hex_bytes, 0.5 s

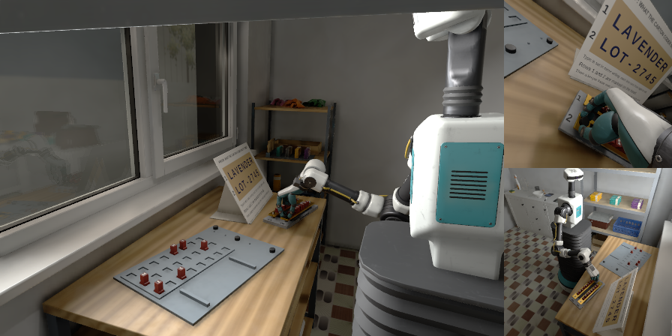R 147 493 1197, 0 100 0, -81 0 59, 15, tips 16 30 125, 24 59 126, 7 61 126, -10 41 66, -21 39 59. Base. Camera 544, 0 25 97, 100 -2 0

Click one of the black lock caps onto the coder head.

800800800800800800FFF80F8477ED7FA7F47EF7F47FD7ED8008007DC8077FF7EF800800800
